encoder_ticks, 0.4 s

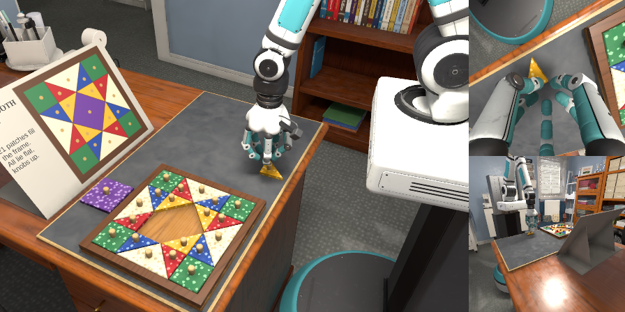R joints -2 20 140 2 20 2, 393 15 91, 0 1 -100, 100 -3 0, 27, tips 0 -22 146, 21 -7 146, 13 17 146, -13 17 146, -21 -7 146. Torso joints 686. Base. Camera 241 770 704, 23 -74 -63, -95 -30 1
2023,2279,3641,2067,2270,2074,27,0,-22,146,21,-7,146,13,17,146,-13,17,146,-21,-7,146,686,0,0,2048

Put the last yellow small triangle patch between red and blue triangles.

2061,2289,3652,2046,2254,2005,27,0,-21,146,21,-7,146,13,17,146,-13,17,146,-20,-7,146,686,0,0,2048
